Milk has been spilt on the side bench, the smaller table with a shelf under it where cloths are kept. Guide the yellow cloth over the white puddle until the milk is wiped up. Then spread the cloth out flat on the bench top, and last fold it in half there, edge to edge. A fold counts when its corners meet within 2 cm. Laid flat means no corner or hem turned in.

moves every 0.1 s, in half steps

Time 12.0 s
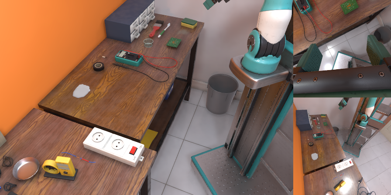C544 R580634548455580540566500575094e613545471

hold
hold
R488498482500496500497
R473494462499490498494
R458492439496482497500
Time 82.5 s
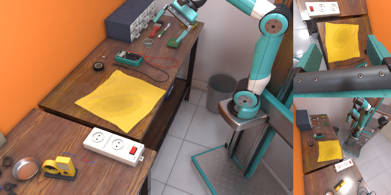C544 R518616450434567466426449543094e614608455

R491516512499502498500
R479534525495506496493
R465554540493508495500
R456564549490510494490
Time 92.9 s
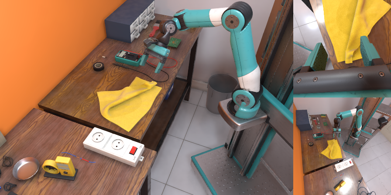C544 R504676477457578455417486554070e588614474

R499400448509494516505
R506402447508492514500
R510406447508492514505
R515406444508494514500
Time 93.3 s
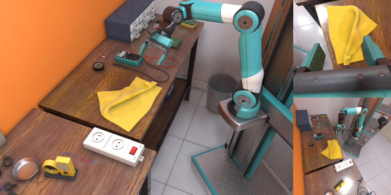C544 R505656466451576458417474548080e596611466

R520408444509494516505
R527410445507494517500
R531414444506494515505
R534418445505494513500
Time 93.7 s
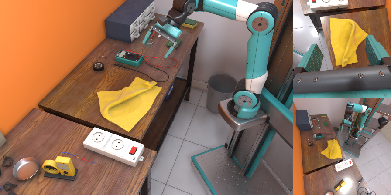C544 R510637454445573460418462543090e606609459

R534426450505494513505
R530446463504496512500
R521464475
R509484488501498502500
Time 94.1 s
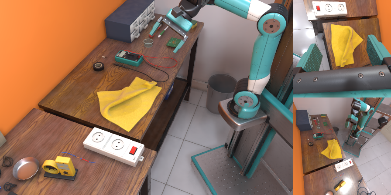C544 R516625446440570460420455540094e612608456

hold
hold
hold
R485516506497502499500
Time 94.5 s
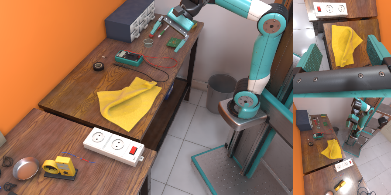C544 R516625445441570460420455539094e612608456

R470532512496504497493
R453552518494506494500
R443564524492508493495
R432574530491508491500
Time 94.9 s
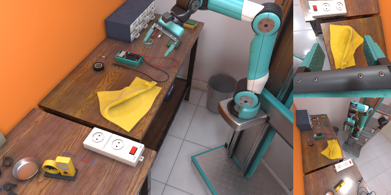C544 R509632448441570460420458543081e607609458

R429574529491508491495
R428576530491510491500
R431574528491510491495
R431574528491508491500
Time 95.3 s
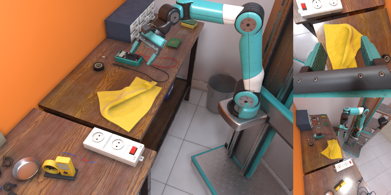C544 R493650455444571458421468552072e593611464

R429576529491508491494
R429576529491510491500
R429574529491510491495
R429574529491510491500
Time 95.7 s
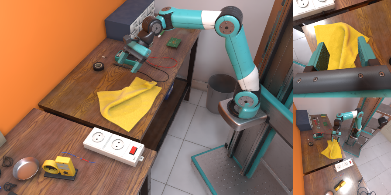C544 R480663460446572457422476558060e576618470

R430576531491508491495
R431574528491508491500
R429576529491510491495
R431574528489510492500
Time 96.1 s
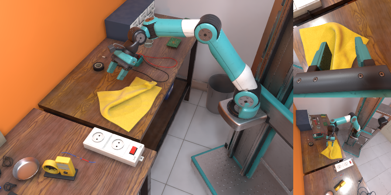C544 R464681467448573455425486564051e560630477

R429578529489510492495
R429574529491508491500
R431574528491508491496
R443572524492508493500
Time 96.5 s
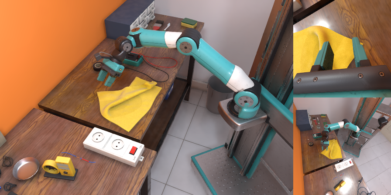C544 R449697473450573453428496569042e544650484

R456570519494506497500
R473566512496504497500
R485566506
R494552501
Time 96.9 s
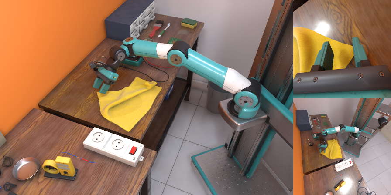C544 R443709476451573452430500572042e537665487

R498538501
R501520502
hold
R500504500
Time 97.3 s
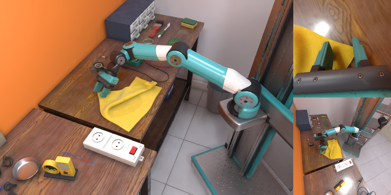C544 R443716476451573452430500572042e537666487

hold
hold
hold
hold
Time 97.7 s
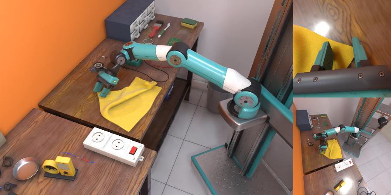C544 R443716476451573452430500572042e537666487

R500504500500500500490
R500504500500500500490
R500502500500500500490
R500504500
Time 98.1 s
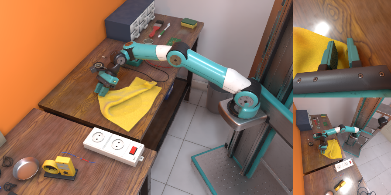C544 R443716476450572452430500572022e537666487

R500504500500500500497
hold
R500504500502500499490
R500504500502500499490
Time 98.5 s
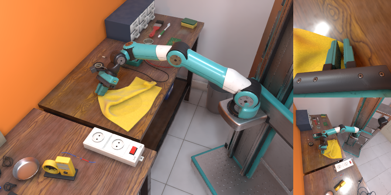C544 R443716476450572452430500572009e537666487

R500504500500500500495
R500504500499500498495
hold
hold
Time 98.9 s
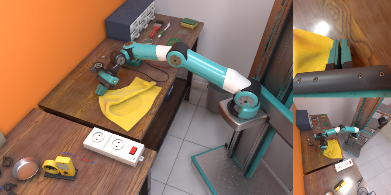C544 R443716476451573452430500572004e537666487

hold
R500502500500500500490
R500504500
hold
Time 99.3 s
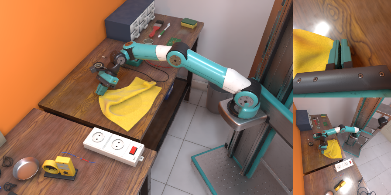C544 R443716476451573452430500572003e537666487

hold
hold
R508484493500502500500
R517464489500504500500
